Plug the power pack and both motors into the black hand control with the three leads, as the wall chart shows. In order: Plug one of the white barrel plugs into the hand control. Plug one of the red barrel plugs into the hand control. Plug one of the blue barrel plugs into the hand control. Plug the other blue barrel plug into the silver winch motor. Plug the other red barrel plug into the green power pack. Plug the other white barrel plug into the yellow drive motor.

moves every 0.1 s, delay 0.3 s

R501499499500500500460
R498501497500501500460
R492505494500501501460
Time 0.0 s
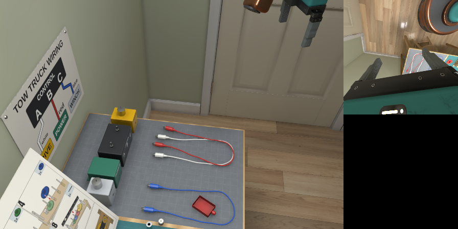C547 R577619435500600500524500403110

R481512489500502501460
R470520484500504502464
R460527479500505503500
R454531476500506503500
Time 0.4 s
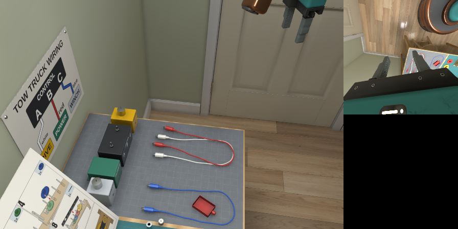C547 R575620434500600500523500403041

R450533473500506504500
R448534472500507504500
R448535472500507504500
R448535472500507504500
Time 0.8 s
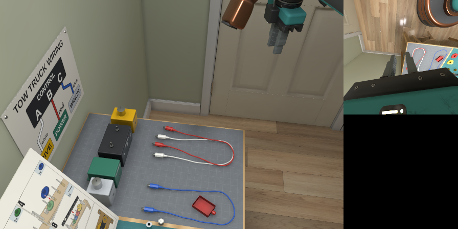C547 R561630427498600500517500402026

R448535473500507504500
R448535473500507504500
R448535473500507504500
R447535472500507504500
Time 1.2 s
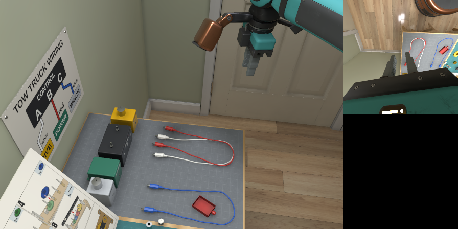C547 R544641419494600500510501400026

R447534472500506504500
R447534472499506504500
R448534472499507504500
R448535473500507504500
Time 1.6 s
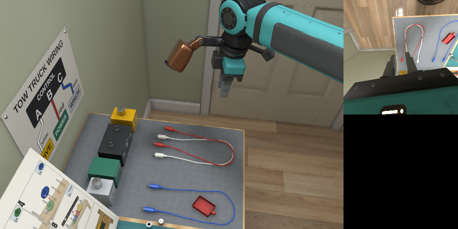C547 R527653410491600501502501400026

R447535473500507504500
R447535473500507504500
R448534474500506504500
R452532475500506504500
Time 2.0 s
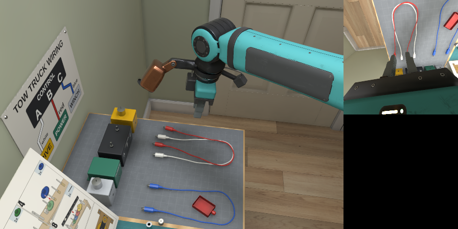C547 R510664402488599501494501400026

R459527478500505504500
R468520483500504503500
R479512488500503502500
hold
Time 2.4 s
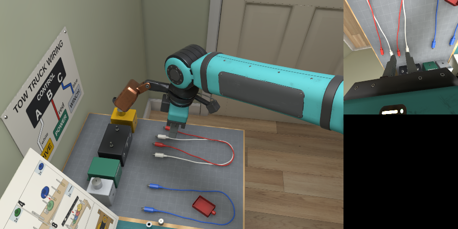C547 R494675394485599502487500401026

R496502497
hold
hold
hold
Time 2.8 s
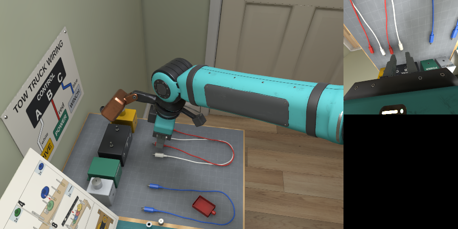C547 R488679391483599503485500401026

hold
R502498499
R502497499
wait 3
R501500499
R501505499
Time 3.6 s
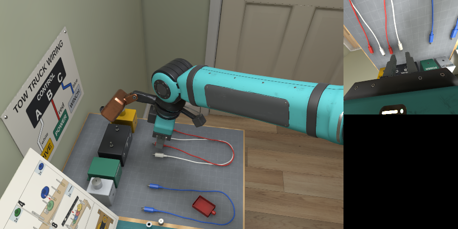C547 R488679391483599503485500401026

R501512499
R500523500500499500500
R500531500
R500533500
R500530499500499501500
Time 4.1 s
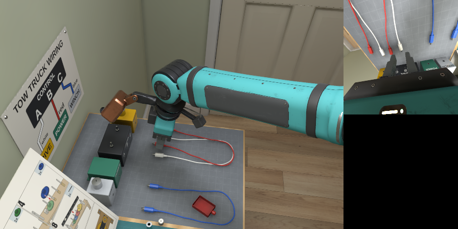C547 R488681391483599503485500401026

R501523499
R501517499
R501511500
hold
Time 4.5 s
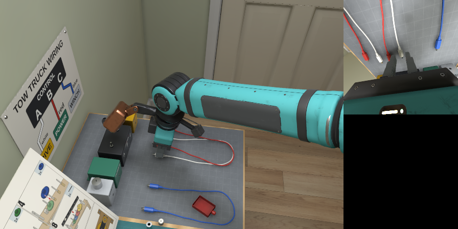C547 R488691391483598502486500401026

hold
hold
R501498499500500500474
hold
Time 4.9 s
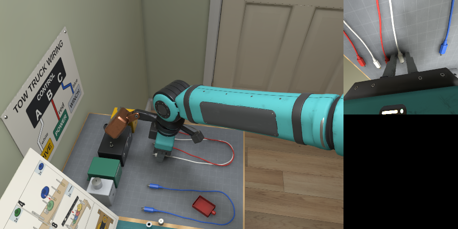C547 R488695391482598502486500401026

hold
hold
hold
hold
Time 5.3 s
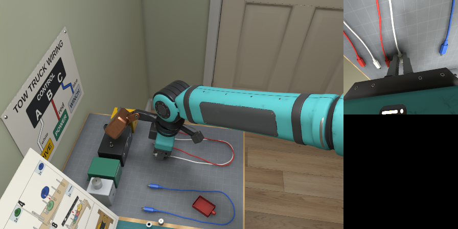C547 R488695391483598502486500401011

R501492500
R500484499
R495473497
R487467493500501500500
R473473488
R462484483500502500500
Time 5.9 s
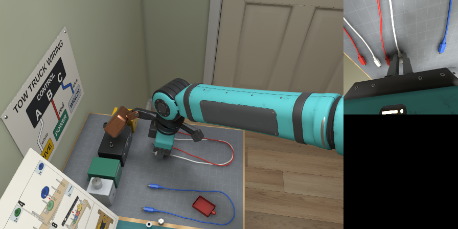C547 R488692391483598502486500401011

R460498484
R466508486
R477513492
R486515496
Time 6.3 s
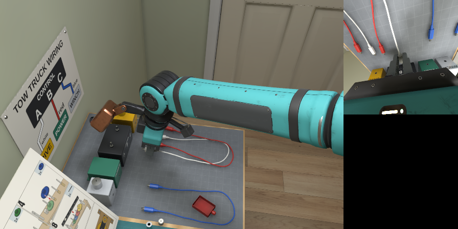C547 R477686387483599503485500401011

R493511499
hold
hold
hold
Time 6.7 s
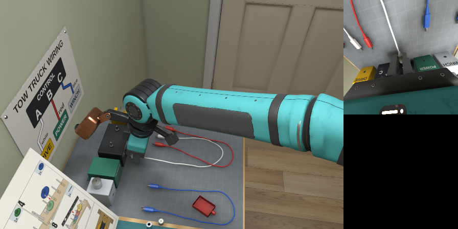C547 R471690386483598503484500401011

hold
R500499499
R498499499
R496499500
R495499500
R494498500
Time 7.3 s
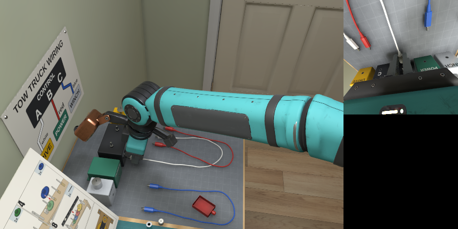C547 R470691385483598503484500401011

R494498500
R494498500
R494499501
R493499501
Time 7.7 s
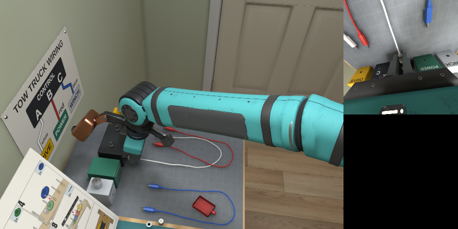C547 R468691386483598503485500401011

R492499501
R492499501
hold
hold
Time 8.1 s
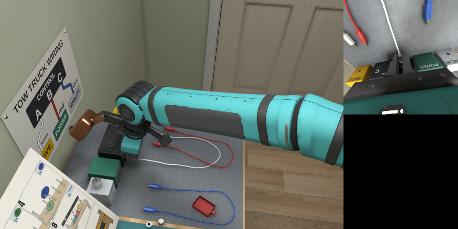C547 R467691386484599502485500401011

hold
R500499500
R503499499
hold
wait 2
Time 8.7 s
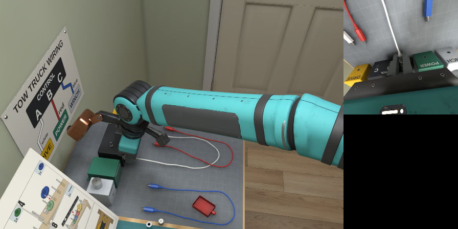C547 R466691386484599502485500401011

R503498499500500500515
hold
hold
hold
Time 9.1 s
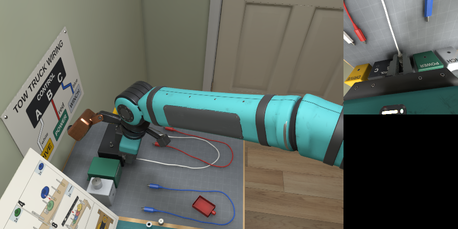C547 R466691386482598503484500401011

hold
hold
R504491499
R509483500
R522478509500502500500
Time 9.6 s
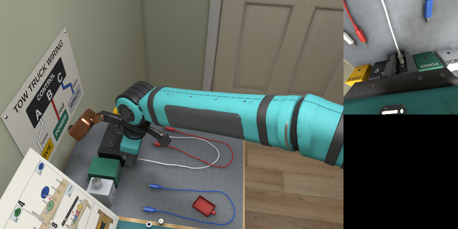C547 R467691386483598503484500401026

R534478521500503500500
R545485533500505500500
R548491539500506500500
R542496535500505500500
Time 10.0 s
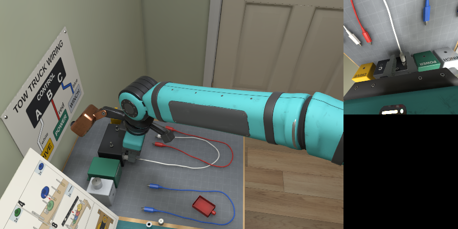C547 R472686388483598503483500401026

R532498527500504500500
R520499516
hold
hold
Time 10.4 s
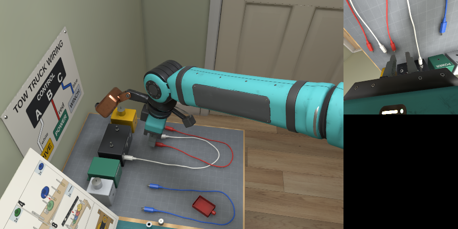C547 R485684399482598503478499403026

hold
hold
R501506499
R501513499
R500522499
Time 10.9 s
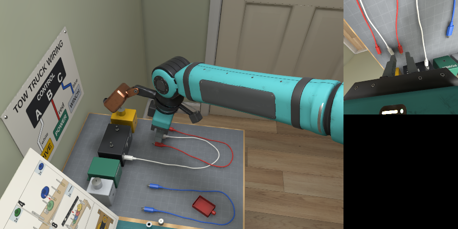C547 R488684401483598504477500403026

R500525500500499500500
R501524500
R501520500
R501511499
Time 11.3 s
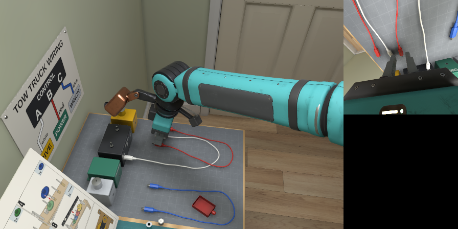C547 R487690401483598504477500403026

R501505499
hold
hold
hold
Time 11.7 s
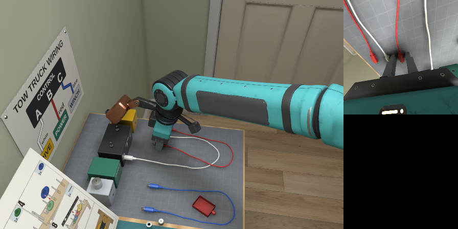C547 R487695401483598504478500403026

R501498499500500500474
hold
hold
hold
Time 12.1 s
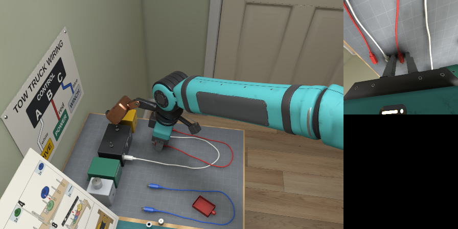C547 R487695401483598504478500403014

hold
hold
R501492500
R500485499
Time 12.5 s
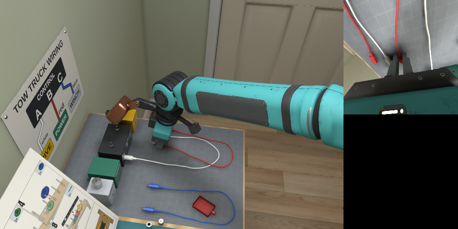C547 R487695401483598504478500403011

R496474497
R488468493500498500500
R476472486500496500500
R466483481500494500500
